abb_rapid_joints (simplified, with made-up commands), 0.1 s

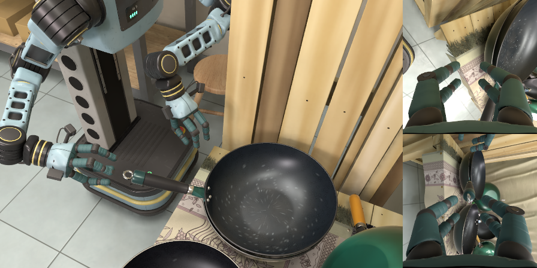R joints -47 -9 63 129 106 -77 -73, 245 -392 173, 87 35 -33, 35 2 94, 40, tips 19 -28 131, 19 28 131, -19 28 131, -19 -28 131. L joints 64 -11 -95 92 -146 90 83, 365 -175 122, 49 -13 -86, 80 -32 50, 33, tips 19 25 131, 19 -25 131, -19 -25 131, -19 25 131. Torso joints 452. Camera 659 -741 860, -29 60 -75, 90 44 0
T_ROB_R: MoveAbsJ [-46.8,-9.2,63.3,128.6,106.0,-77.0,-73.5], v10, fine, tool0;
T_ROB_R: g_MoveTo 39.8;
T_ROB_R: Set_thumb [18.6,-28.1,131.3];
T_ROB_R: Set_index [18.6,27.9,131.2];
T_ROB_R: Set_middle [-18.6,27.9,131.1];
T_ROB_R: Set_ring [-18.6,-27.9,131.2];
T_ROB_L: MoveAbsJ [63.7,-10.9,-95.3,92.1,-146.1,90.1,82.7], v10, fine, tool0;
T_ROB_L: g_MoveTo 33.4;
T_ROB_L: Set_thumb [18.6,24.9,131.0];
T_ROB_L: Set_index [18.6,-24.8,131.2];
T_ROB_L: Set_middle [-18.6,-24.8,131.2];
T_ROB_L: Set_ring [-18.6,24.8,131.2];
Set_torso [452.0];

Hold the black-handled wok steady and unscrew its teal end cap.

T_ROB_R: MoveAbsJ [-50.1,-7.4,61.5,128.7,108.4,-73.9,-40.9], v150, fine, tool0;
T_ROB_R: g_MoveTo 39.6;
T_ROB_R: Set_thumb [18.6,-28.3,131.3];
T_ROB_R: Set_index [18.6,27.7,131.6];
T_ROB_R: Set_middle [-18.6,27.7,131.6];
T_ROB_R: Set_ring [-18.6,-27.7,131.6];
T_ROB_L: MoveAbsJ [67.3,-15.9,-98.1,82.3,-151.3,85.8,86.0], v400, fine, tool0;
T_ROB_L: g_MoveTo 33.7;
T_ROB_L: Set_thumb [18.6,25.0,130.3];
T_ROB_L: Set_index [18.6,-25.2,131.5];
T_ROB_L: Set_middle [-18.6,-25.2,131.5];
T_ROB_L: Set_ring [-18.6,25.2,131.5];
Set_torso [450.9];
